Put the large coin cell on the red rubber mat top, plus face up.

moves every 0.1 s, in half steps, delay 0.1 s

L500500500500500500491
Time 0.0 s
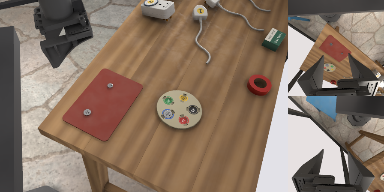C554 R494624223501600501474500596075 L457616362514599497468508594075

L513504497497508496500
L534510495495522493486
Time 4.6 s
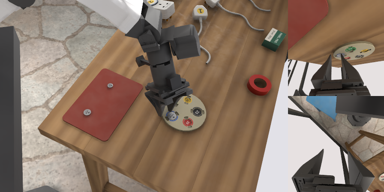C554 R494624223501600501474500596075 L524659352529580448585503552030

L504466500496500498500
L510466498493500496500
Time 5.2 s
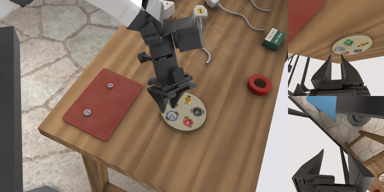C554 R494624223501600501474500596075 L525654352530577444586504552030

L504504502
hold
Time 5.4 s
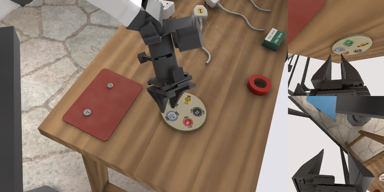C554 R494624223501600501474500596075 L525654352530577444586504552030

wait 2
L509506496500500496500
L517512493498500495500
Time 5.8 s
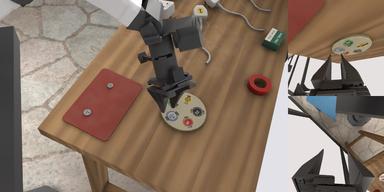C554 R494624223501600501474500596075 L526654352531577444586503552030

L520518497496500494500
L519516494496500494500
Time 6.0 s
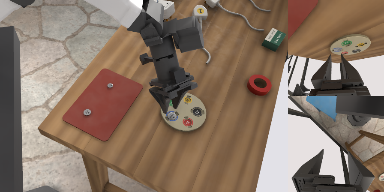C554 R494624223501600501474500596075 L527655352532576444585502552030

L513518493498500495500
L510514498
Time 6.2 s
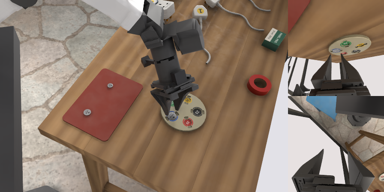C554 R494624223501600501474500596075 L529656351534575443586501552030

L505512498
hold
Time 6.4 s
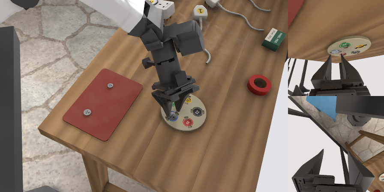C554 R494624223501600501474500596075 L529657351534575443586500552030

hold
hold
L502506496
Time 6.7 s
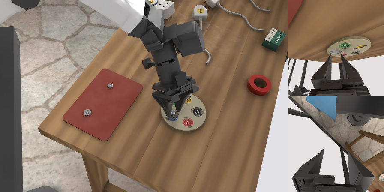C554 R494624223501600501474500596075 L529658351534575443586500552030

L501508494
L502510496
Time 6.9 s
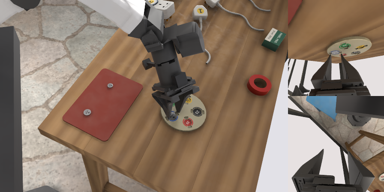C554 R494624223501600501474500596075 L529658351534575443586500552030

L501514498502498501500
L501514498
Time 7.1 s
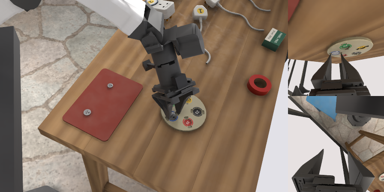C554 R494624223501600501474500596075 L529659350534575443585500552030

L500510500
hold
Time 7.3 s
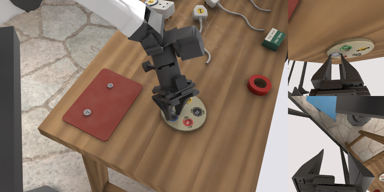C554 R494624223501600501474500596075 L530660350535575443585500552030

L498508499502500501491
hold
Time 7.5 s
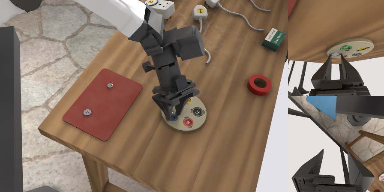C554 R494624223501600501474500596075 L530660350535575443585500552030

hold
hold
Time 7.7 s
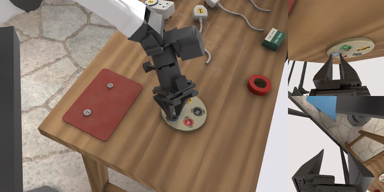C554 R494624223501600501474500596075 L530659350535575443585500552023

hold
L498506504502500501496
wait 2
L497496501500500500500
L497484501496500498500
L499468502496500495500
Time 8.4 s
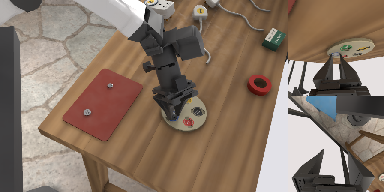C554 R494624223501600501474500596075 L530659350535574443585500552023

L499458502494500495500
L493454505495500493500
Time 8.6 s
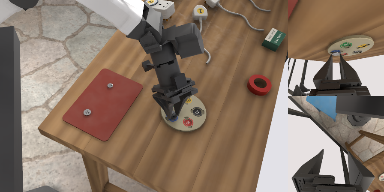C554 R494624223501600501474500596075 L529656350536573441586500552023

L485454508496500494500
L478460511
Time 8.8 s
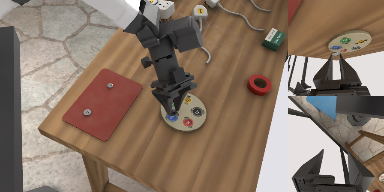C554 R494624223501600501474500596075 L527653350537572441586499552023

L475466514501500498500
L470472514
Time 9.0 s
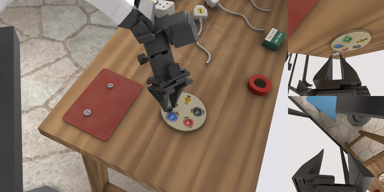C554 R494624223501600501474500596075 L525651351536572441586499552023

L463478515503502499500
L460480516503502499500
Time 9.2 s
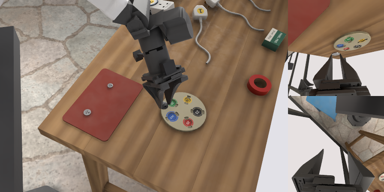C554 R494624223501600501474500596075 L521650353536572441586499552023

L457482518503500499500
L454486519504500500500
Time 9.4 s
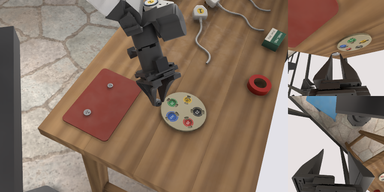C554 R494624223501600501474500596075 L516649355535573442586499551023

L452492518
L450498519
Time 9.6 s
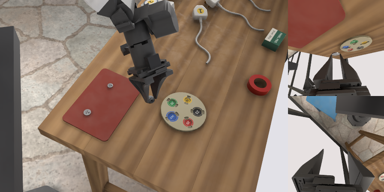C554 R494624223501600501474500596075 L511649356535574443586499551023

L450504519501500503500
L450508519
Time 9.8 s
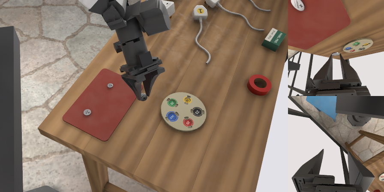C554 R494624223501600501474500596075 L506649358534575443586500551023

L453508516500502504500
L456508516500502504500
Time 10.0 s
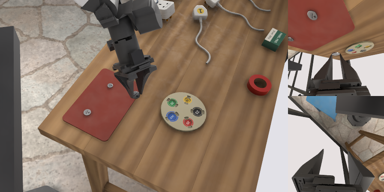C554 R494624223501600501474500596075 L502649360534575443586500551023

L458508516501500503500
L459510515501500503500
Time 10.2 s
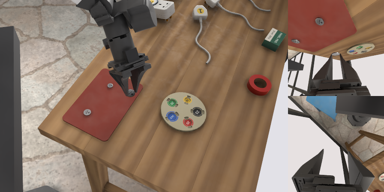C554 R494624223501600501474500596075 L499650362533575443586500551023

L461512514500500504500
L465512511500500504500
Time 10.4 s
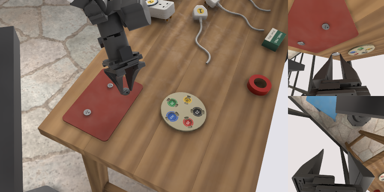C554 R494624223501600501474500596075 L496650363533576444586500551023

L468512510500500504500
L471514508
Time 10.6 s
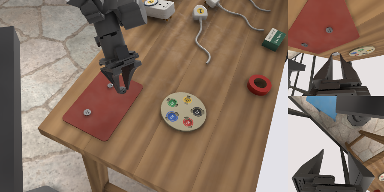C554 R494624223501600501474500596075 L494650364533576444586500551023

L475514505501500503500
L478514504501500503500
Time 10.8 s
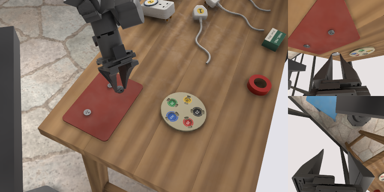C554 R494624223501600501474500596075 L493651364534576444586500551023

L480512503501500503500
L483512502500502504500
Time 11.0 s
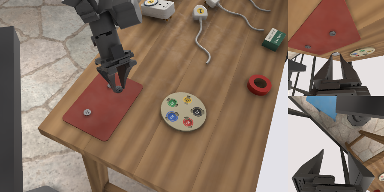C554 R494624223501600501474500596075 L492651365534576444586500552023

L485512503
L490510502499500502500
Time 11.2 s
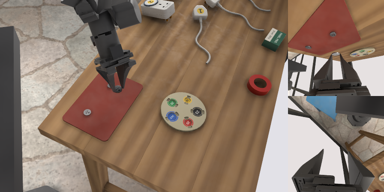C554 R494624223501600501474500596075 L492651365534576444586499551023

L488512501
L493508501501500503500
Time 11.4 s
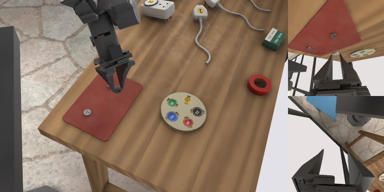C554 R494624223501600501474500596075 L491652365534576444586500551023

hold
hold
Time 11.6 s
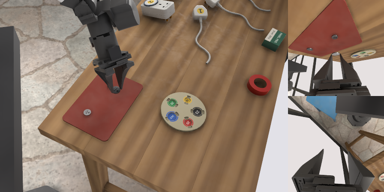C554 R494624223501600501474500596075 L491653365533576444586500551023

hold
L501512498498500499500
L503522499
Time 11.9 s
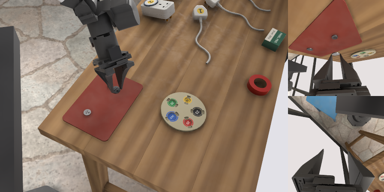C554 R494624223501600501474500596075 L491653365533576444586500551023

L504530497498500499500
L504532497498500499500
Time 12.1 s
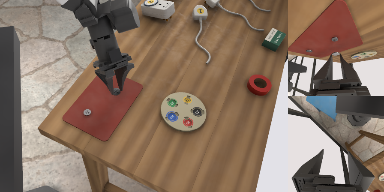C554 R494624223501600501474500596075 L491655365533576444586500551023

L504528497
L502524496
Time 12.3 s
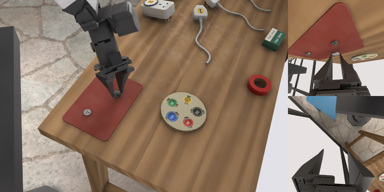C554 R494624223501600501474500596075 L491658365533576444586500551023

L502516496
L501512498
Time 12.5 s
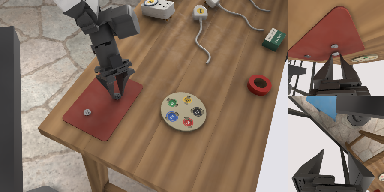C554 R494624223501600501474500596075 L492660365534575444586500551023

L501508498
hold
hold
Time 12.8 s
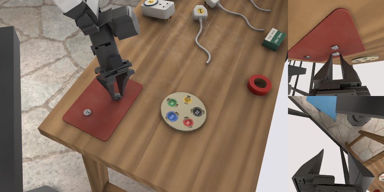C554 R494624223501600501474500596075 L492660365534575443586500552023

L503506499500500500510
L503506499500500500509
hold
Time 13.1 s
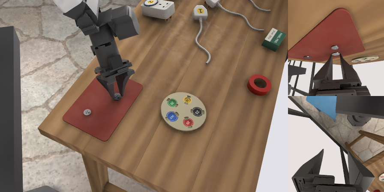C554 R494624223501600501474500596075 L491660364533575442586502552033

hold
L500494504
L496474507
